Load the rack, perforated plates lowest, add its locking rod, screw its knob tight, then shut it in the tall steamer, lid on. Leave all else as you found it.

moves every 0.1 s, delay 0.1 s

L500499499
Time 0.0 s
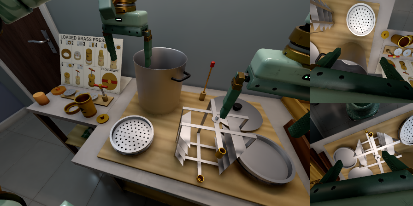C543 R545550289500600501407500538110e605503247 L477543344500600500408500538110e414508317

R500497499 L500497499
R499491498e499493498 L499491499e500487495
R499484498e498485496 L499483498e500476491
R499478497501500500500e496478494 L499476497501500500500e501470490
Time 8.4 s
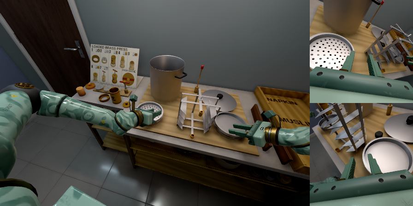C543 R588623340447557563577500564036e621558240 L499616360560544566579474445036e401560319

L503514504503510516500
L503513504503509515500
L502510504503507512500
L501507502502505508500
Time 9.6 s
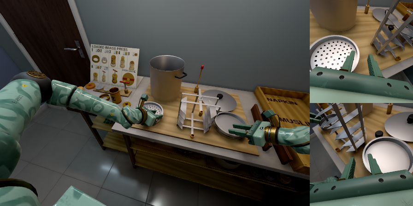C543 R588623340447557563577500564036e621558240 L501623363557557559572500430036e409553324

L502507503
L505516507
L507522509
L506523508
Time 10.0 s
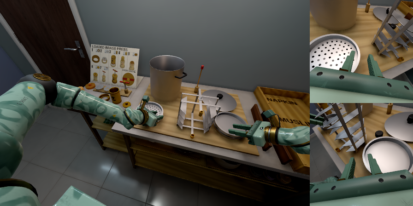C543 R588623340447557563577500564036e621558240 L503628365557557559572500430036e411555325

L504519506
L503515503
L502509501
R500500500 L501503500500500500464
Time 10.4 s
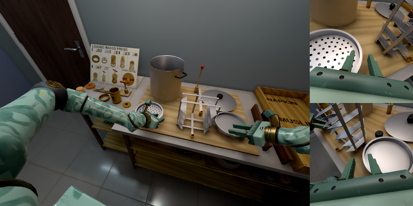C543 R588623340447557563577500564036e621558240 L505636368557557559572500430036e416561325

L500500500
L500501500
hold
hold
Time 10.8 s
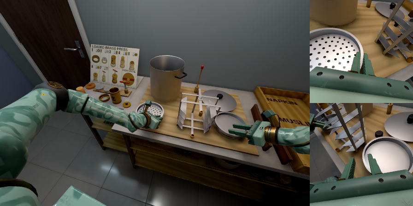C543 R588623340447557563577500564036e621558241 L505637368557557559572500430008e416562325

hold
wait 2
L500492498
L501485494
L504486480500499500500e499492502
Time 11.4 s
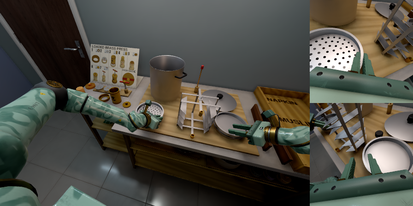C543 R588623340447557563577500564036e621558240 L505634367557557559572499430008e416562325

L508493464
L511496455501498500500
L512498452
L513500451500499500500
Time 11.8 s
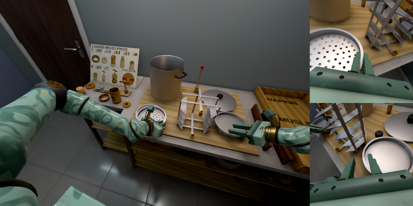C543 R588623340447557563577500564036e621558240 L509632351556557560573500432008e416562325

L516501452500499500500
L522500455500498500500
L528500459500498500500e534525497
L534501464500498500500e541525495
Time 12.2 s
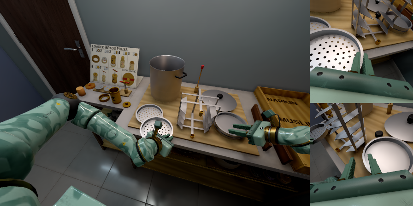C543 R588623340447557563577500564036e621558240 L517632331554558561575500434008e424572324

L539501470e544524492
L543501475501499500500e546522489
L545501479501498500500e548518487
L545501482
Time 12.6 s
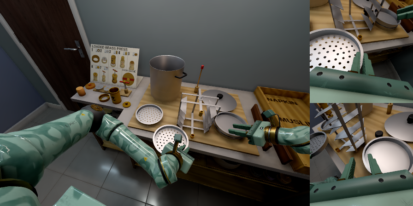C543 R588623340447557563577500564036e621558240 L534633319553557563577500436008e443582320

L542501483500499500500
L533500487500499500500
L522500491
L510499496
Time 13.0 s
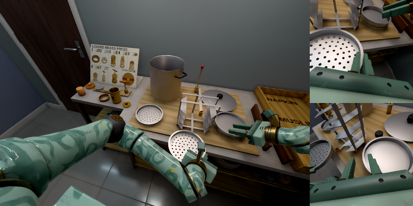C543 R588623340447557563577500564036e621558240 L551634312551557564578500438008e461587313

hold
L500499499
hold
L501499501
L505499507
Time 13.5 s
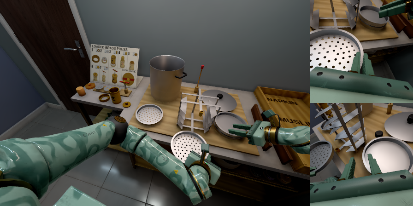C543 R588623340447557563577500564036e621558240 L553634311551557564578500437008e463588312

L511499513
L517498522
L520498530
L516499535
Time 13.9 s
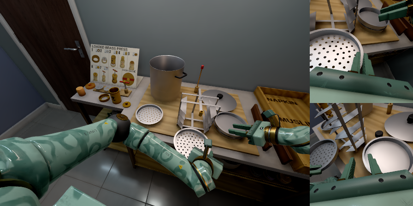C543 R588623340447557563577500564036e621558240 L557634317551557564578500438008e466585313

L511500537
L507500533
L505500529e505488505
L504501522
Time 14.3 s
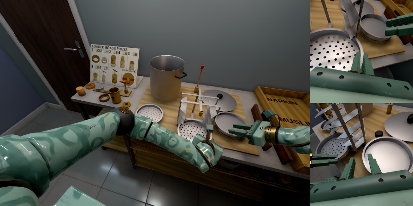C543 R588623340447557563577500564036e621558240 L563634332552558564578499437008e469579315

L503502516501500501500
L501501509
hold
hold
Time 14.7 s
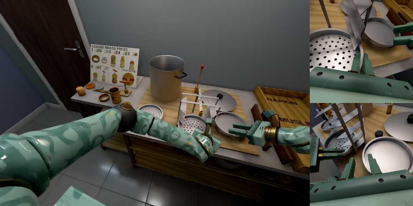C543 R588623340447557563577500564036e621558240 L565635340551557564578500437008e471577316

hold
L500500501
L500501503500500500516
hold
L499498500
